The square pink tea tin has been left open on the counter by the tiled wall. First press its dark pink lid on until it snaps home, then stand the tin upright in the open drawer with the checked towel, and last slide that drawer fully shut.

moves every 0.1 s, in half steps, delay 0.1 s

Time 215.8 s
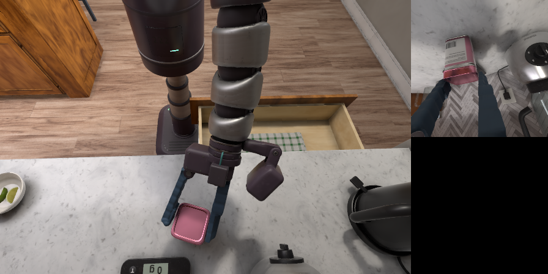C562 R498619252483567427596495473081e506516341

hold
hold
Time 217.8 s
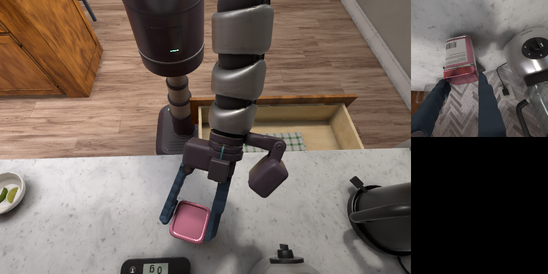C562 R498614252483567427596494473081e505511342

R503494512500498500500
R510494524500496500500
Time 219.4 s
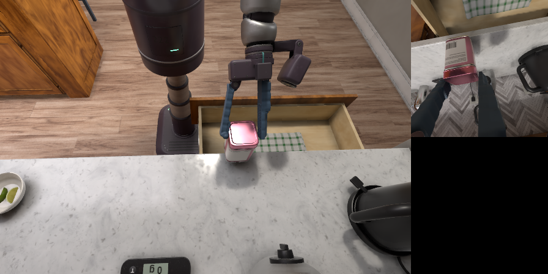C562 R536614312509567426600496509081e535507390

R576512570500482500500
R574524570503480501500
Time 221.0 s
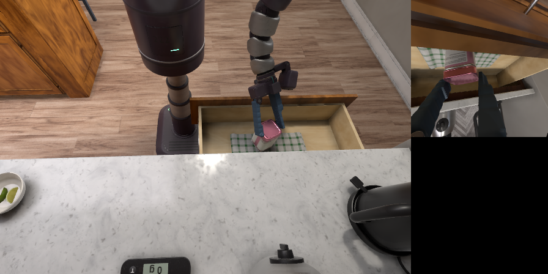C562 R572667349537567436588495547081e556557410

R497510502e499514494
R494506501
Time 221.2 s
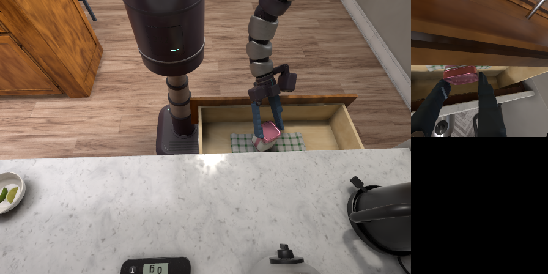C562 R573670349538567436588495547081e556560408

hold
hold
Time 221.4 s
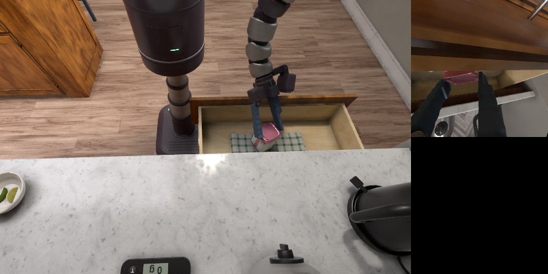C562 R572670348538567436588495547081e555561408

hold
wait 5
R498500501
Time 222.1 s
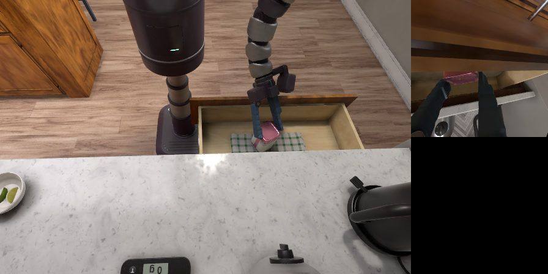C562 R572670349538567436588495547081e555561408

R498502501
hold
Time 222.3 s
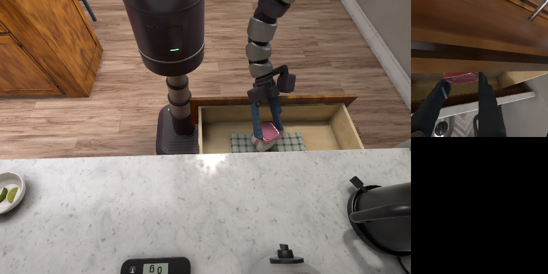C562 R572670348538567436588496547081e555561407

R497502502500500500519
hold
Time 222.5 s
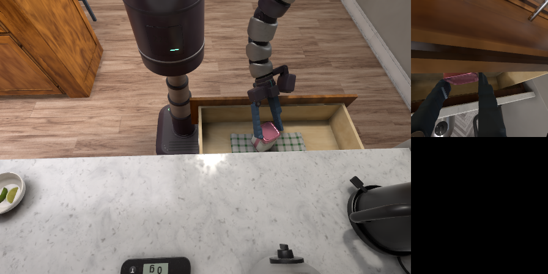C562 R572671349538567436588496547081e555561408

hold
hold
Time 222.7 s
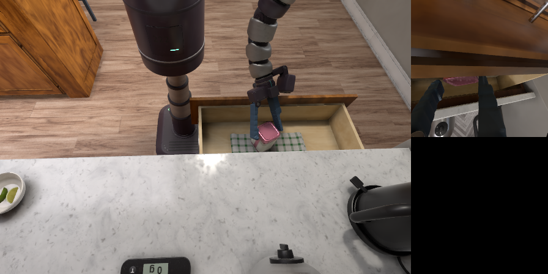C562 R572671349538567436588496547100e555562408

hold
R500490504
R501480509
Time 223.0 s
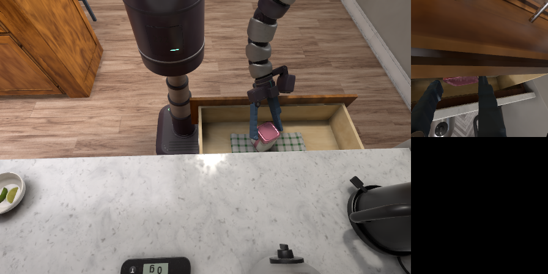C562 R572671349538567436588496547100e555562407

R501464521
R499452533
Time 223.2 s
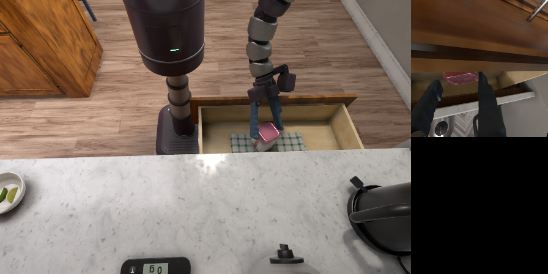C562 R573670349538567436588496547100e556560409

R502438548498502501500
R500428561498504501500
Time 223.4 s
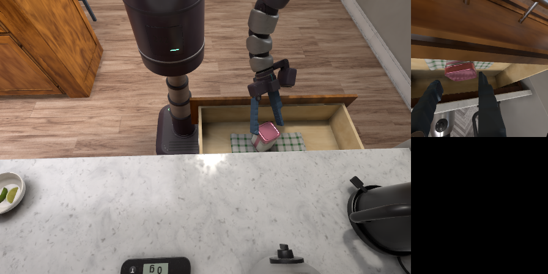C562 R572665353538567436588496548100e556556414

R497432563
R498440558498504501500
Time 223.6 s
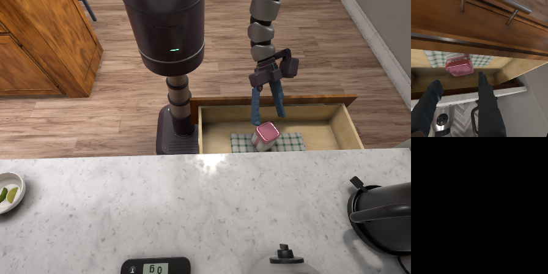C562 R572658359537568436588496547100e558550424

R494460544498504504500
R497472530
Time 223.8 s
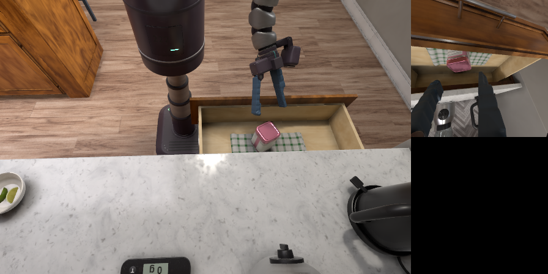C562 R572652366536568436589496546100e558544432

R502484515
hold
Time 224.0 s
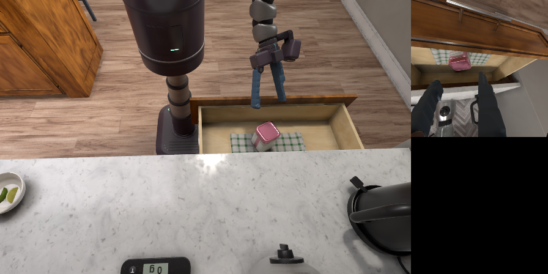C562 R571649369535568435589497546100e558541437

hold
hold
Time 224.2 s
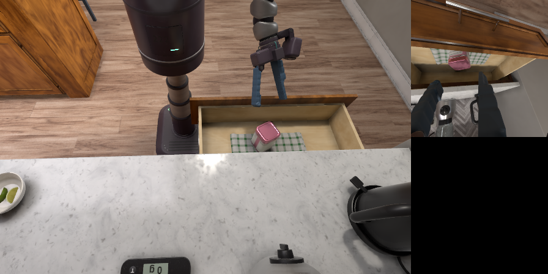C562 R572648370535568435589498545100e558541438

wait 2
R497496499
R498496497
hold
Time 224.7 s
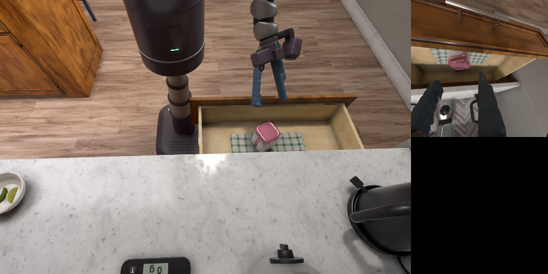C562 R572648370535567435589498545100e558541438

hold
hold
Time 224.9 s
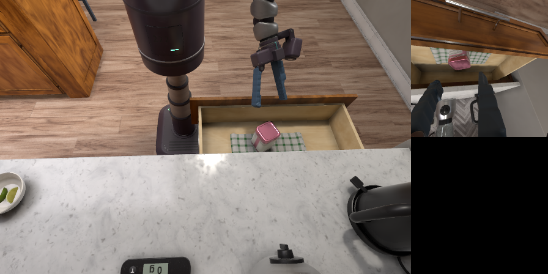C562 R572648369535567435589498545100e558541438

R497498514500500500460
R496500528500502500460
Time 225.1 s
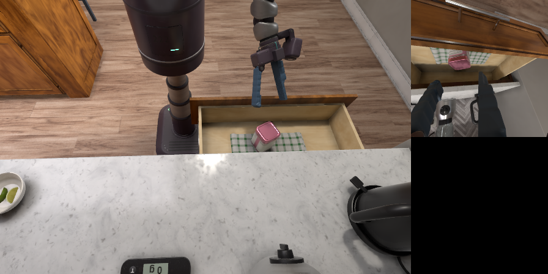C562 R572648369535568435589498545100e558541438

R497504549498502501460
R498508569499502503460
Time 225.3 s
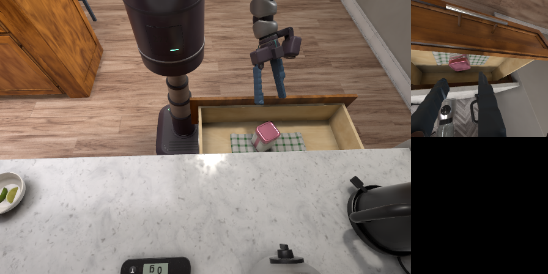C562 R572649373534567435589498545075e558541441

R495514583501502502460
R493522584501502502460
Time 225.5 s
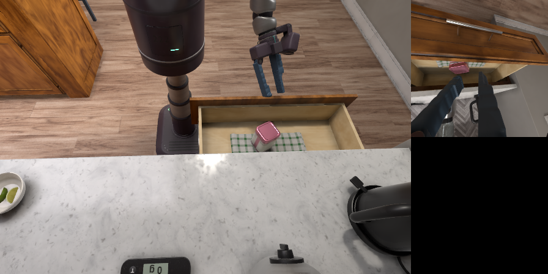C562 R572650381533567434590499544039e558542449

R494538567499502503469
R497554549
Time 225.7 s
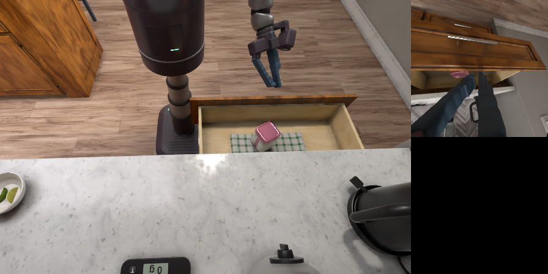C562 R571653390532567433590499543001e557545459

R498564527503500501500
R499560510
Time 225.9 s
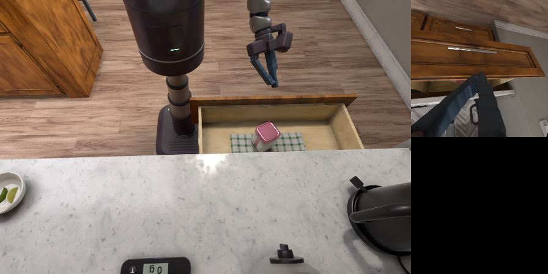C562 R571660394531567432591500542000e557551464

R497550499
R501534494
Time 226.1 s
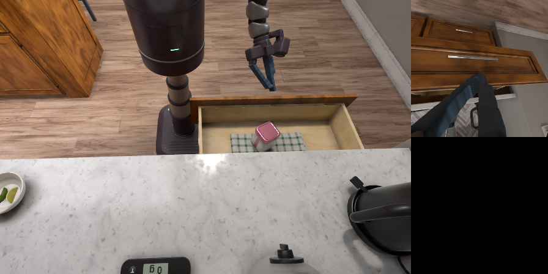C562 R571667395531567432591501542000e558557464

R499520487
R496514479503500501500
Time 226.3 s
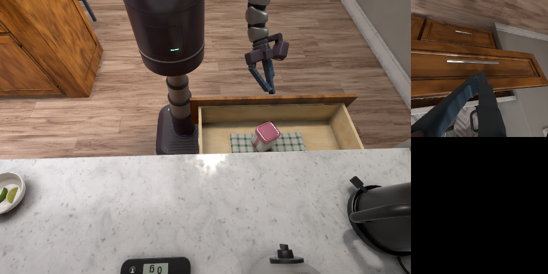C562 R571670394531567433591500542000e559561462

R499506475
R501498471
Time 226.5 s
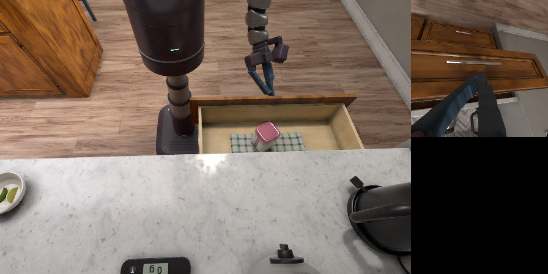C562 R571672391531568433591500542000e559563459

R499496468
R498496466
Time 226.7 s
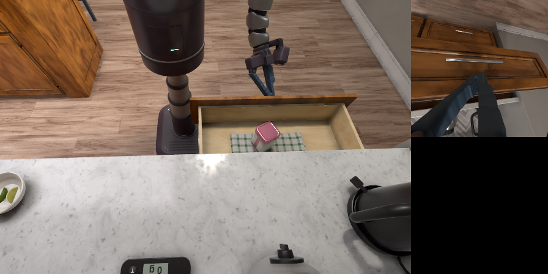C562 R571672388531568434591500542000e560562456

R499498456500498500500
R499498444
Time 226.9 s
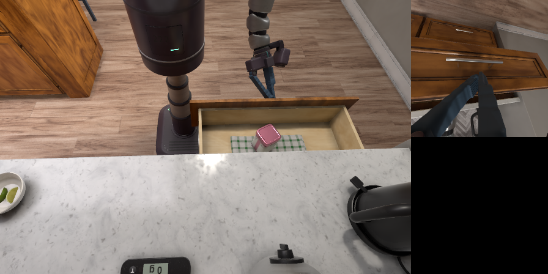C562 R572672385531568434590500543000e560562452

R500496432499498498500
R501496422497496499500
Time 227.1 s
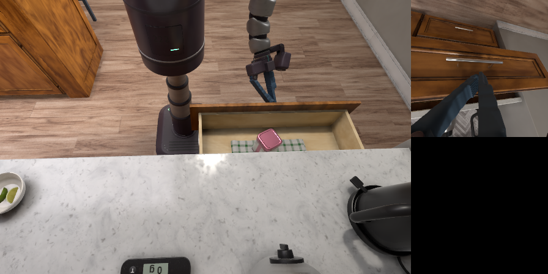C562 R572672379532568434590500544000e560562445

R501498417
R500498416500498500500
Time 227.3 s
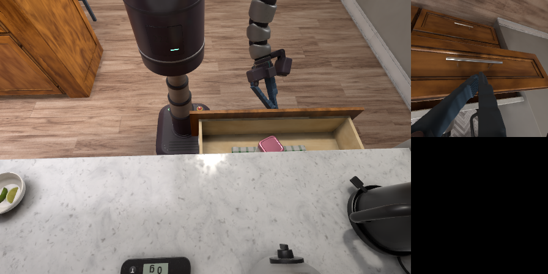C562 R572672370534568435589500546000e560562436

R501498415500496500500
R499496411
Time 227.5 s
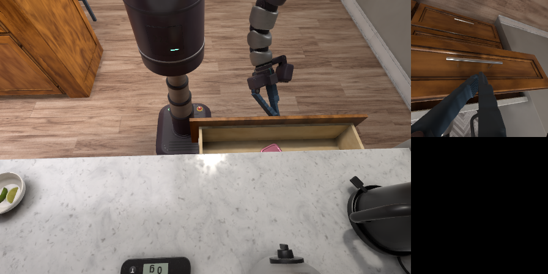C562 R572672361534568435588500547000e559562425

R500496413497498499500
R501496415497496499500
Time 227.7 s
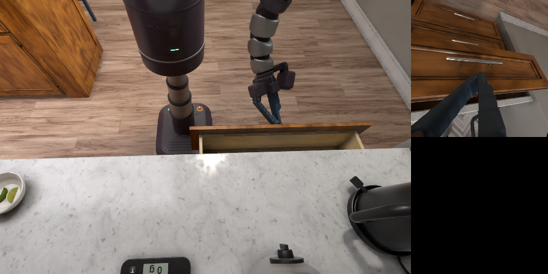C562 R572672352535568436588500548000e558561413

R501496415
R502494412498498497500
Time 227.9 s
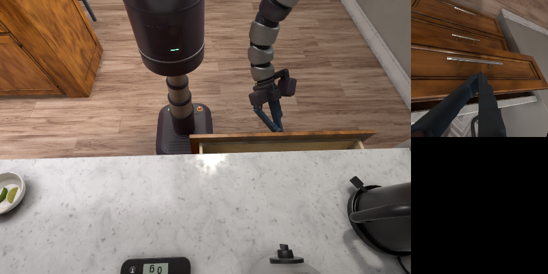C562 R573672343536568436587501550000e555561403

R503494414498496497500
R501494415
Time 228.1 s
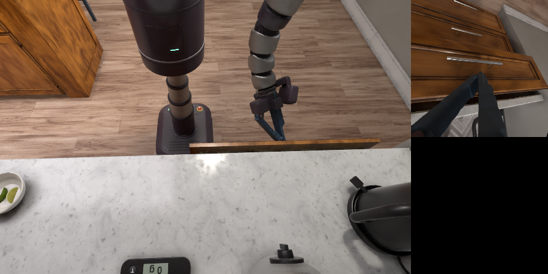C562 R573672333538567436586500551000e552561393

R500494425
R502494438499500498500
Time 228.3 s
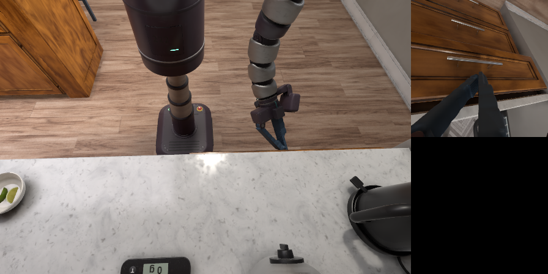C562 R573672324538567437586500552000e547561383

R501494452
R499494463
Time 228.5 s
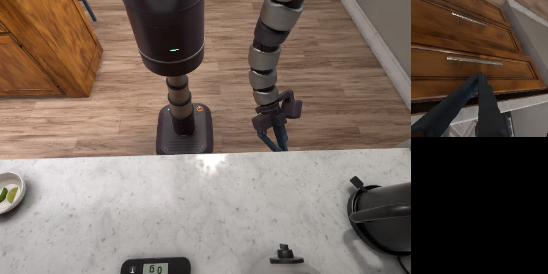C562 R573672318538567437585500552000e544560376

R500494477
R501494486
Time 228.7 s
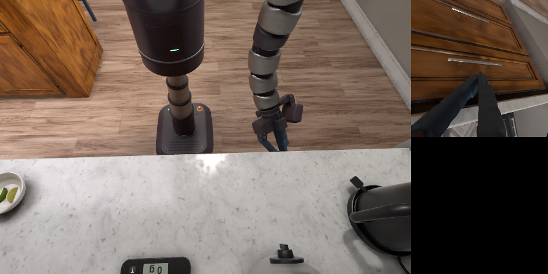C562 R573672314538567437586500552000e542560372

hold
hold
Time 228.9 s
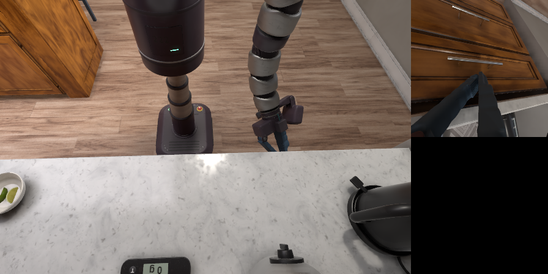C562 R573672313539567437585500552000e542561371

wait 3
R494492506500500500537
R491490515500500500540
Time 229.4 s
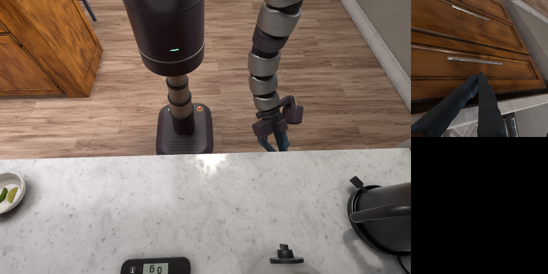C562 R573672313539567437585500552000e541561371

R481486530500500500540
R473482545500500500540
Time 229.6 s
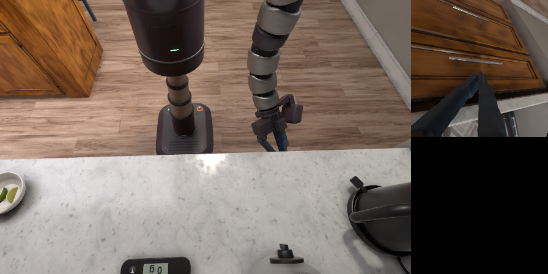C562 R572671315539567437585500552008e542560372

R461476555501502502540
R456474562502502503540
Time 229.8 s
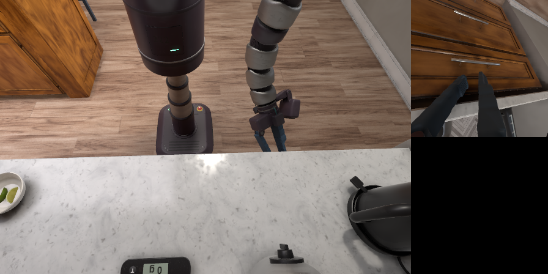C562 R570669320539567437585499553043e543558376

R460474560502502503527e516478549
R469474549
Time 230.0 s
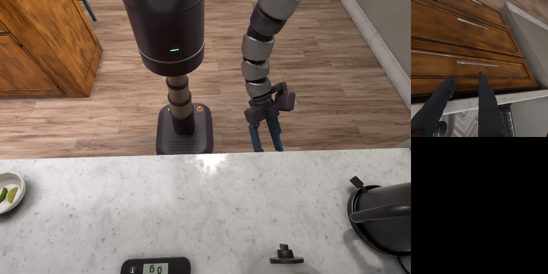C562 R565667326539568438585499552074e544555382

R475484536501502502500
R484490524
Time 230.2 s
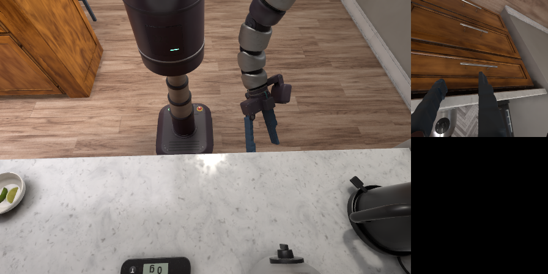C562 R562664332538569438585499552090e545553386

R490494511
R496496505
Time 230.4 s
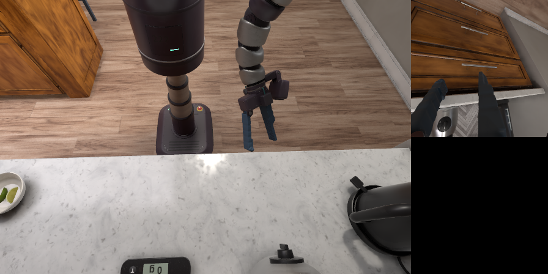C562 R561663334538569439585499552090e545552388

hold
hold
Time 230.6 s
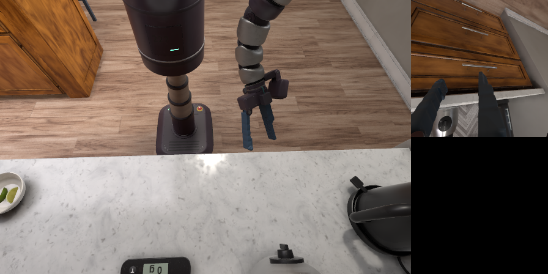C562 R560663334538569438586499552090e546552388

hold
hold
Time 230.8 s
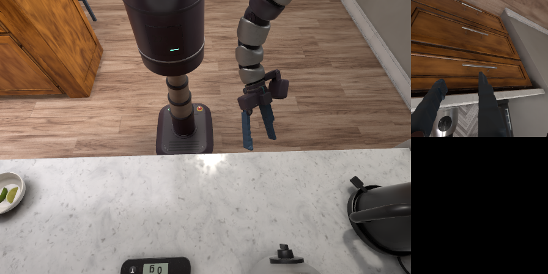C562 R560663335538569438586500552090e546552388

hold
hold
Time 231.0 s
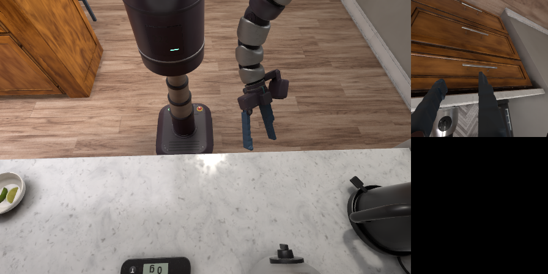C562 R560663335538569438586500552090e546552388

hold
hold
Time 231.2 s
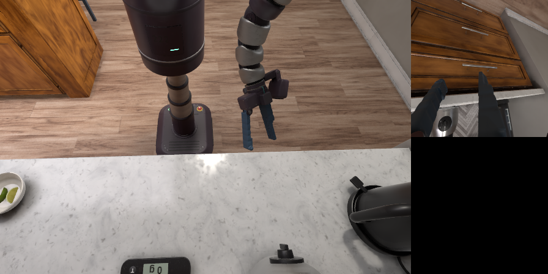C562 R560663335538569438586500552090e546552389

hold
hold
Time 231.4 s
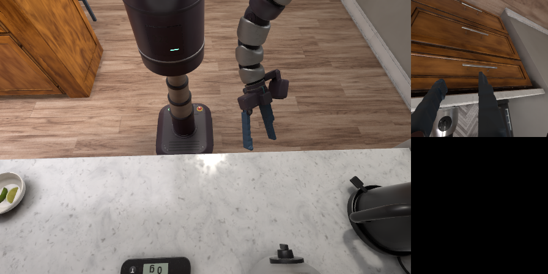C562 R560663335538569438586500552090e546552389

done
